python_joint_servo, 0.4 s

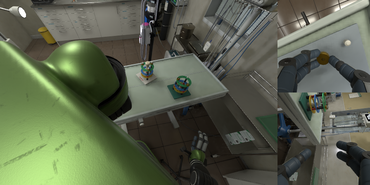R joints -24 -35 144 0 -68 0, 407 -71 198, 90 40 -17, 16 7 99, 49, tips 0 -34 145, 12 33 146, -12 33 146. L joints 88 36 61 30 -72 127, 149 854 53, -2 -2 -100, 79 62 -3, 15, tips 0 17 145, 12 -15 147, -12 -14 146. Torso joints 655. Base. Head 52 57. Camera 74 58 812, 34 43 -84, 79 -62 0
right.servo_j([-0.426, -0.617, 2.508, 0.001, -1.187, 0.006])
right.gripper.move(0.049)
right.move_thumb(0.000, -0.034, 0.145)
right.move_index(0.012, 0.033, 0.146)
right.move_middle(-0.012, 0.033, 0.146)
left.servo_j([1.540, 0.621, 1.065, 0.525, -1.262, 2.215])
left.gripper.move(0.015)
left.move_thumb(0.000, 0.017, 0.145)
left.move_index(0.012, -0.015, 0.147)
left.move_middle(-0.012, -0.014, 0.146)
torso.move(0.655)
base.move(0.000, 0.000, 0.000)
head.move(0.907, 0.987)

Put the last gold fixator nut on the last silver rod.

right.servo_j([-0.424, -0.617, 2.507, 0.003, -1.187, 0.004])
left.servo_j([1.496, 0.567, 1.340, 0.517, -1.462, 2.301])
left.gripper.move(0.000)
left.move_thumb(0.000, 0.011, 0.143)
left.move_index(0.012, -0.009, 0.145)
left.move_middle(-0.012, -0.009, 0.145)
